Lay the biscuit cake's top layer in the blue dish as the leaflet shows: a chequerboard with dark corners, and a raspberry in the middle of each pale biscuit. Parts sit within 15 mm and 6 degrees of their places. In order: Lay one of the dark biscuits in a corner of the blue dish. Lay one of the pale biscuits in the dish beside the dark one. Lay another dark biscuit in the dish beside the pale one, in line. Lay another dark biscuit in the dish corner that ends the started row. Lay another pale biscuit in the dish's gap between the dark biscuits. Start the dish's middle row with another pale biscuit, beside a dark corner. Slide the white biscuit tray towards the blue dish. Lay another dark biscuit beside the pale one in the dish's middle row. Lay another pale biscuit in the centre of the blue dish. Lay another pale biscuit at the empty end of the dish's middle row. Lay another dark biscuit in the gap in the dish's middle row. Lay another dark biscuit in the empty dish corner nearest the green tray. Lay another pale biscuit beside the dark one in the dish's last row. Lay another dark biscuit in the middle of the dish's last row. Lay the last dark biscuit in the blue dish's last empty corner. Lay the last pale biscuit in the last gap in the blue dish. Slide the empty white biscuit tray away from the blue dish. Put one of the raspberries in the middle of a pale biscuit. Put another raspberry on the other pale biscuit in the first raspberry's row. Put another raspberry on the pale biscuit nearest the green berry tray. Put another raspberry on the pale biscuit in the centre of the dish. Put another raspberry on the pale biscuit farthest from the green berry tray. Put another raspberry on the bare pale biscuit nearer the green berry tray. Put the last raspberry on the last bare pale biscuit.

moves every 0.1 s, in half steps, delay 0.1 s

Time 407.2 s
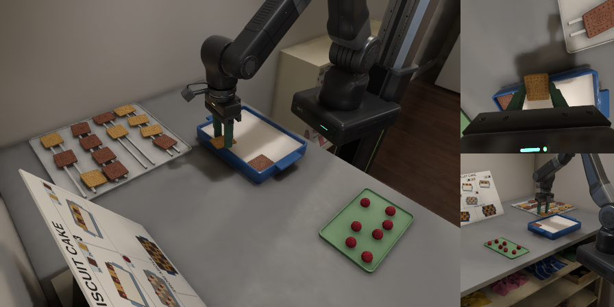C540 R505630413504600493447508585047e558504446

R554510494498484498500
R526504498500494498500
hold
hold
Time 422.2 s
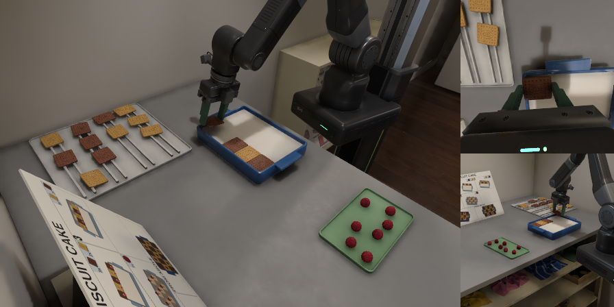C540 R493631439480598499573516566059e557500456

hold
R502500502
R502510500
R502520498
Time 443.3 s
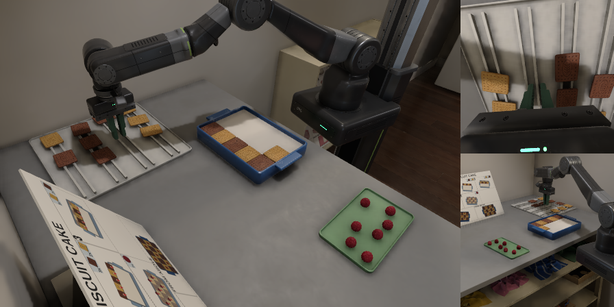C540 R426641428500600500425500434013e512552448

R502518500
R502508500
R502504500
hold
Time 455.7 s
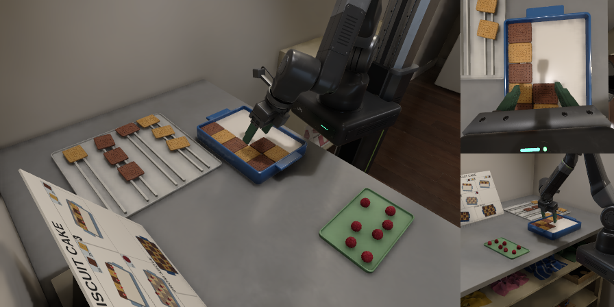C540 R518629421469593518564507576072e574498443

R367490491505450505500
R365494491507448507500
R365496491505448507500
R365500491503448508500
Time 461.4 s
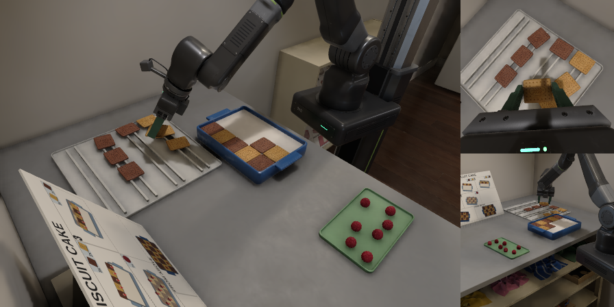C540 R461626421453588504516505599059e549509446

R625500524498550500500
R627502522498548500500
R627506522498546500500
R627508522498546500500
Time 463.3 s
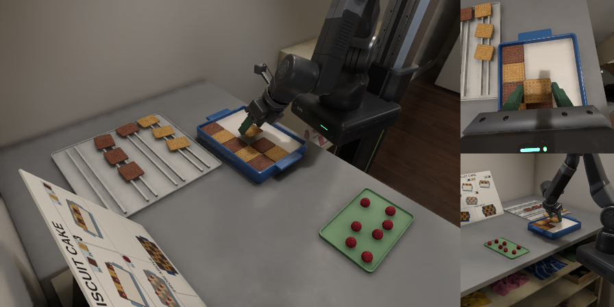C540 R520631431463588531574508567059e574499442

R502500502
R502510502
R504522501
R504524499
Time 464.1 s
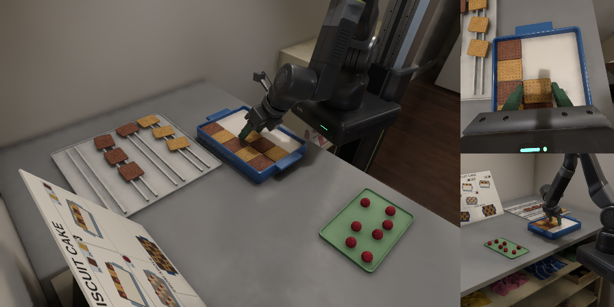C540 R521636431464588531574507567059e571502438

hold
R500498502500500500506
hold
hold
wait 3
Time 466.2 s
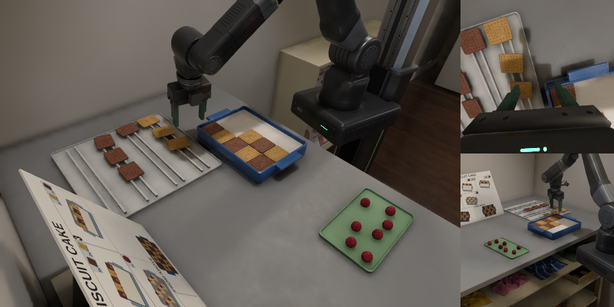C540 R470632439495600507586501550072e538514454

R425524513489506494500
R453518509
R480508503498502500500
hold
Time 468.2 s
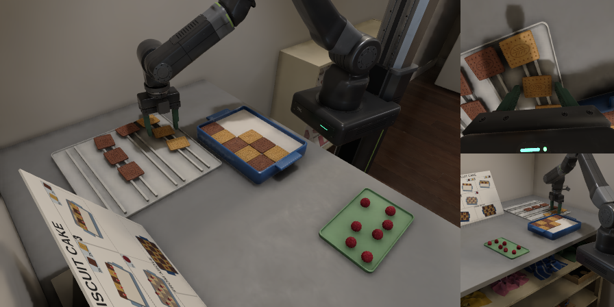C540 R455643440500600500588500547072e526526454

hold
R502498502500500500485
hold
hold
R502498500
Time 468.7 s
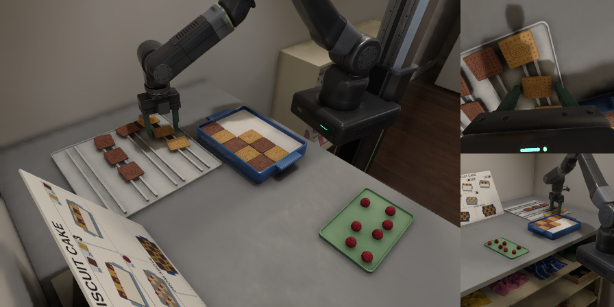C540 R455643441500600500588500547060e526526454

hold
hold
R506482501500500502497
R514464502500498502500
R544448508500494502500
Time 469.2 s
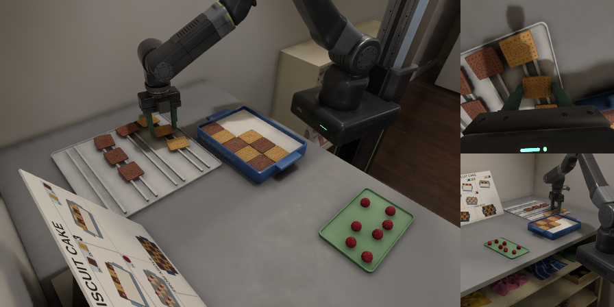C540 R457640441499600500588500547059e528523454

R575446513498488502500
R597456516496484503500
R606472519496484503500
R610486518497482505500
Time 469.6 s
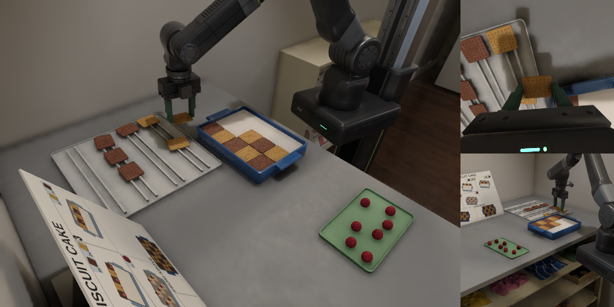C540 R475631444497600498583503556059e543508459

R610494518499482504500
R608500519498484502500
R602506517498486500500
R577508515498490500500
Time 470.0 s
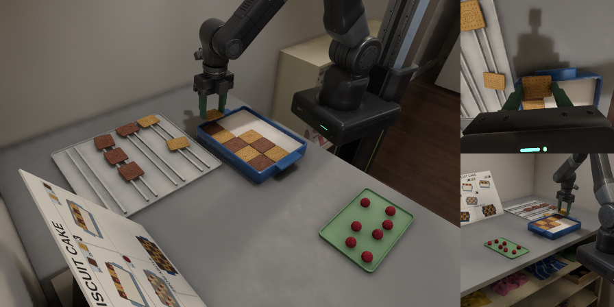C540 R498631448495600496575507566059e556499462

R550508509
R523504505
hold
R502500502
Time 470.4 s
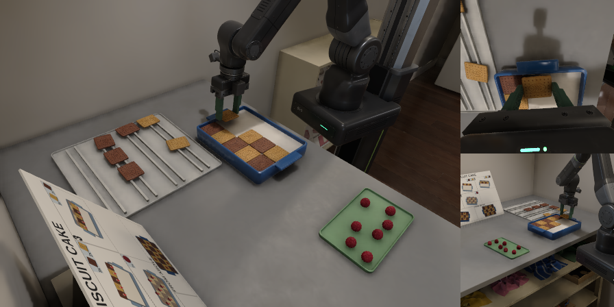C540 R504632449495600495574507567059e559497463

hold
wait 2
R502510500
R502520502
R502522502
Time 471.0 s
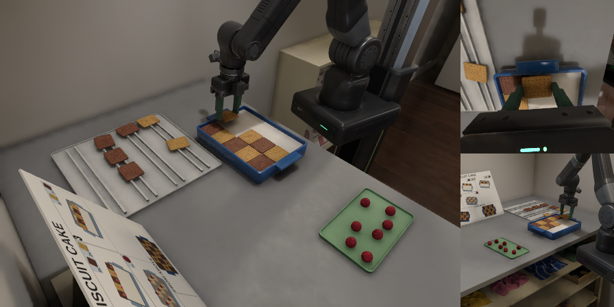C540 R505634449495600495574507567059e557498462

R502518500
hold
hold
hold
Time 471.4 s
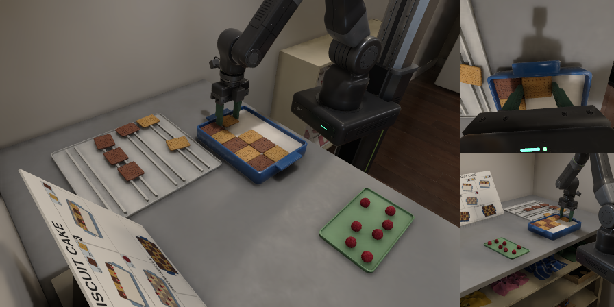C540 R505637449495600495574507567059e555500460

hold
R502500502498500502506
hold
R502498502500500500500
hold
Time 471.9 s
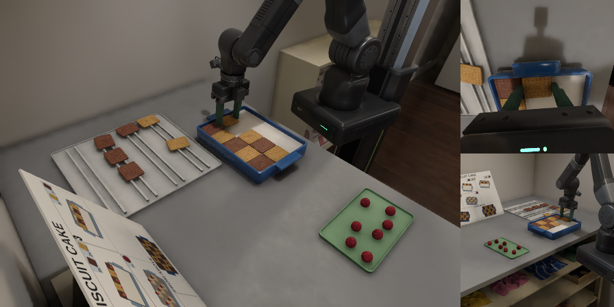C540 R505637449494600494574508567059e556499461

hold
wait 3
R498482500
R488466498500496500507
R452464489502478502500
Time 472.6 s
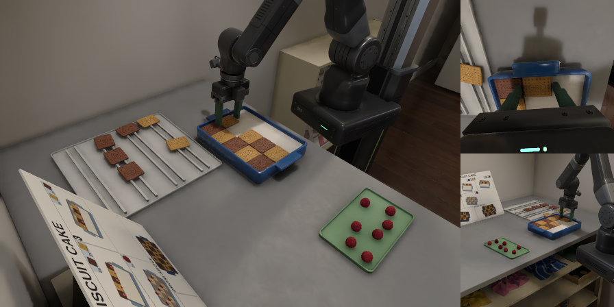C540 R504635449495600495574507567065e557498462

R414474478504460501500
R393484473507448503500
R387492472507444503500
R385496472505442505500
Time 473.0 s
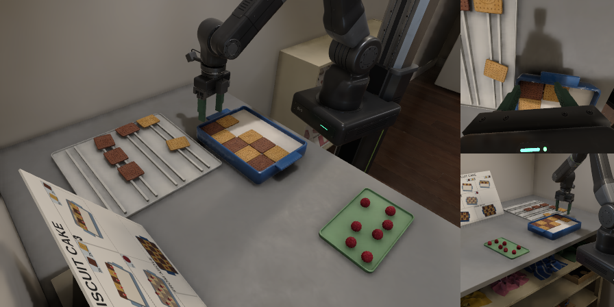C540 R485630444495600497550505587072e548504459

R385500472505442505500
R387502472503444506500
R387504472503444508500
R385506472503446508500
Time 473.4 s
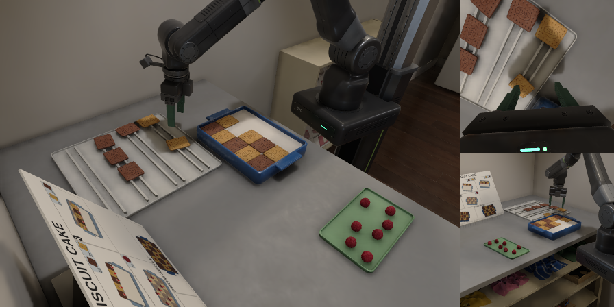C540 R460630438493600497509504600072e534516455

R386508470503446508500
R386512470501448508500
R387512472499452506500
R389516474499458506500
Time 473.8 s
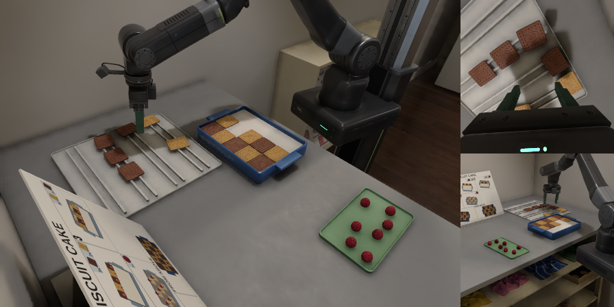C540 R435632431490599496470501595072e520535452

R397518473499464506500
R424516479501476504500
R454510489501488504500
R481502495
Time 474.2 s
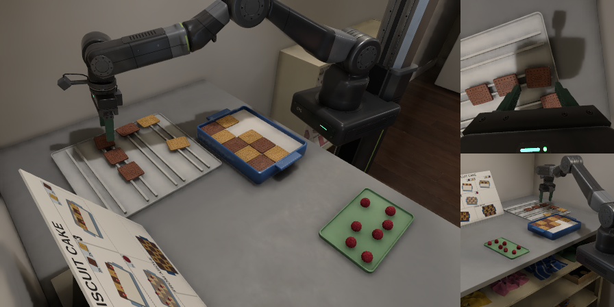C540 R416636426489599493449500586072e510555449

hold
R502498500
hold
R502502500
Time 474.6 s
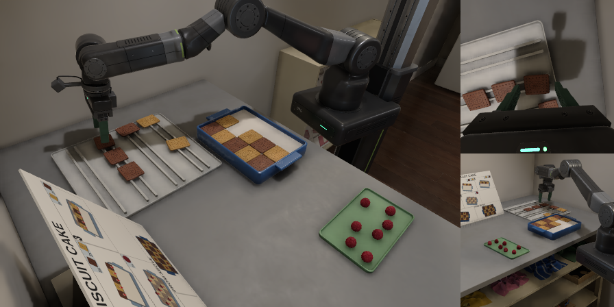C540 R414637426488599493448500586072e510556449

R504514499
R504526497
R504528497
R504520499500502500500
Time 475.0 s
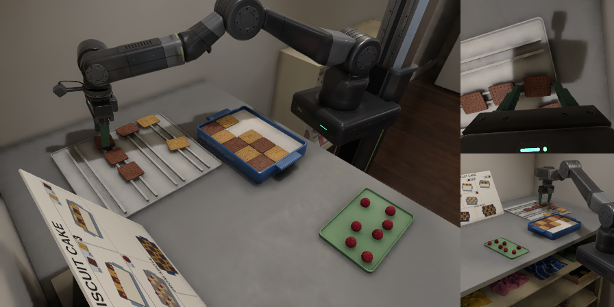C540 R414640426488599493448500586072e509558449

R504512501
hold
R502500500
R502498500500500500485
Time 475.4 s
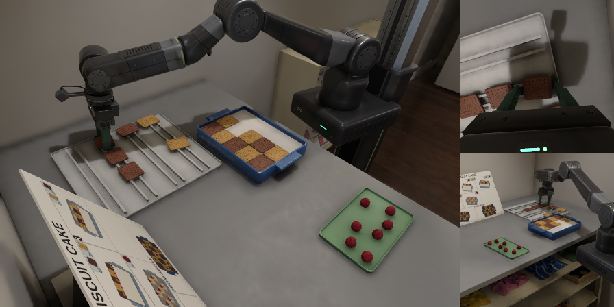C540 R415643426488599493449500586072e509559449

hold
hold
hold
hold
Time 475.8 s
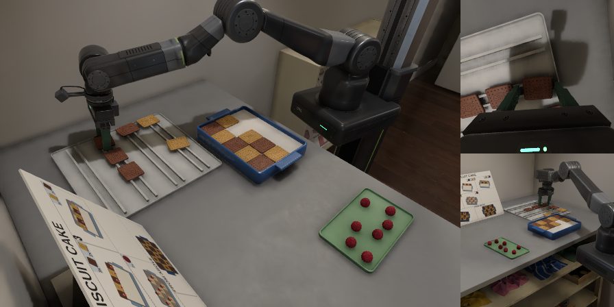C540 R415643426488599493449500586060e509559449

hold
hold
R502498502498500500497
hold
hold
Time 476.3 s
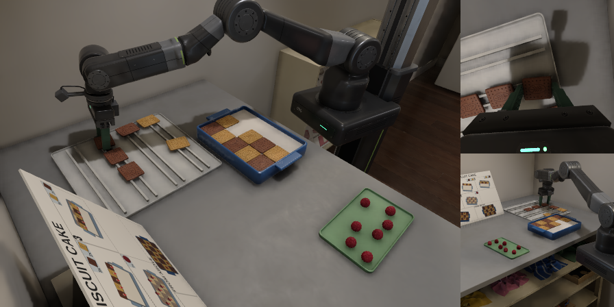C540 R415643426488599492449501586059e509559449

hold
R506480499
R518460501500504500500
R554446508500520500500
R591446513500538500500
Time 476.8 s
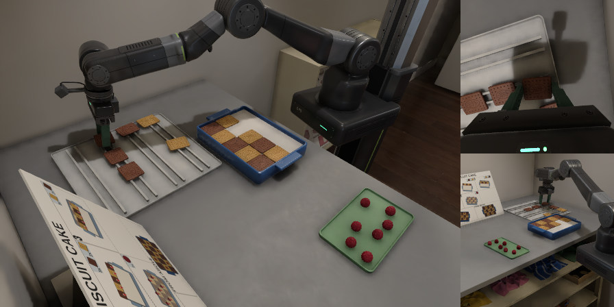C540 R417638426488599493452501588059e513549450

R615454515498550498500
R624468516498556498500
R626480518498558498500
R628486520498558498500
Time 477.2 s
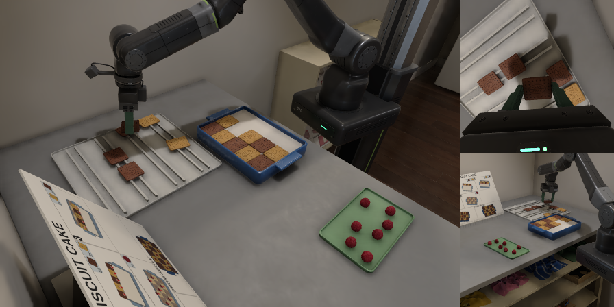C540 R441630430486599496487502599059e530523452

R630490519496556499500
R630494519496556499500
R630498517498556498500
R628500518498556500500
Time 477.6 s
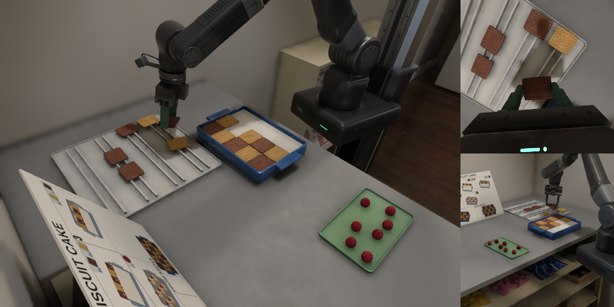C540 R465628433485599498524505597059e542510454

R628504520498554500500
R628506520498550500500
R624510518498544500500
R616512517498538500500
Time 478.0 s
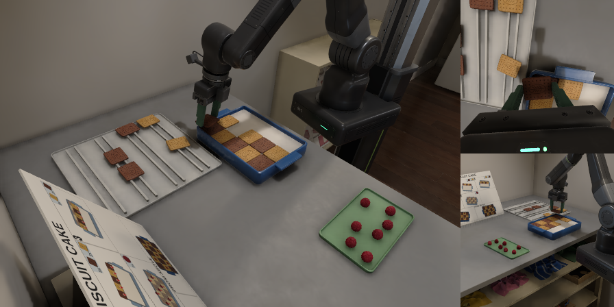C540 R493629437485599503560507580059e558500455

R587512514498524498500
R556510508500512498500
R525506504
R508500503500502500500
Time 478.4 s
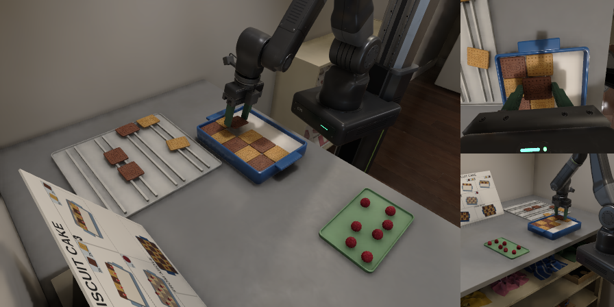C540 R512632440485599505574507567059e567496456

hold
hold
R500500500
hold
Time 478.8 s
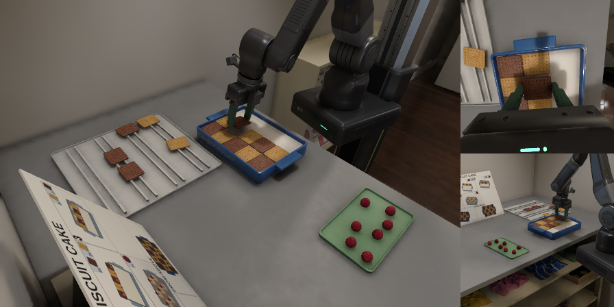C540 R513632440485599505575508566059e567496456

hold
R500500502
hold
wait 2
R502512500
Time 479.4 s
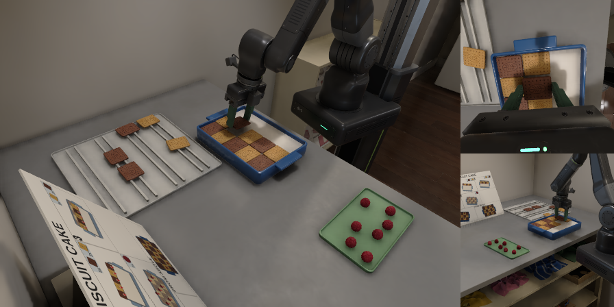C540 R512632440485599505575508566059e566496456

R504522497
R504524499
R502518500
hold
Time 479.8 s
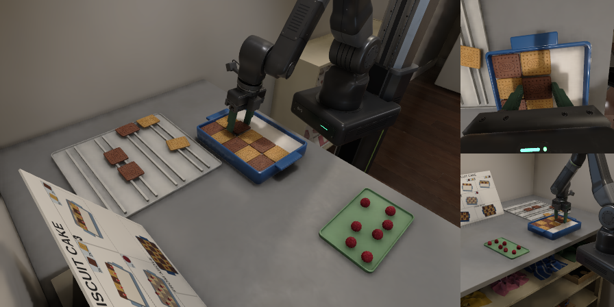C540 R513637440485599505575507566059e563498453

hold
R502500502
R502500502
R502498502500500500506
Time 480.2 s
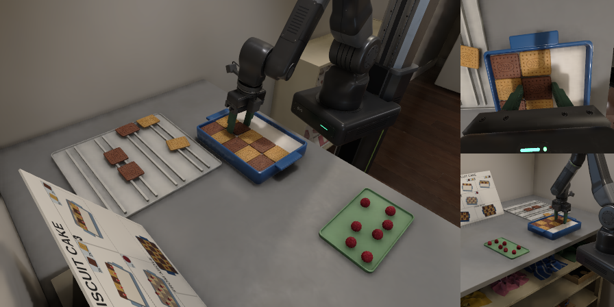C540 R513637440485599505574508566059e563499452

hold
hold
hold
hold
hold
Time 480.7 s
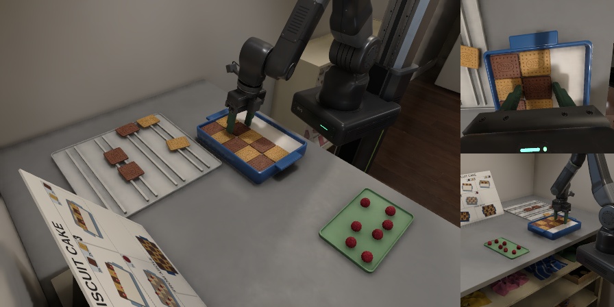C540 R513637440485599505574507566065e563499453

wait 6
R500480502
R492460497498500500495
R458456476498500498500
R422468453499500494500
R400482438499500492500
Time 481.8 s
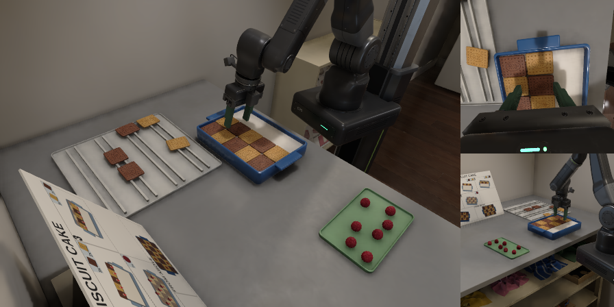C540 R507630436486599504575508566060e563498454

R393492435497500492500
R394500437497498494500
R394506437497498494500
R395508434497500494500
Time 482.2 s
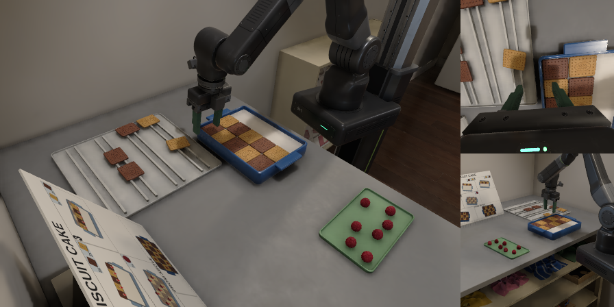C540 R484629422492600503574504567060e549509446

R395510434497500494500
R396514436497500494500
R396516436497500494500
R398520438497500496500
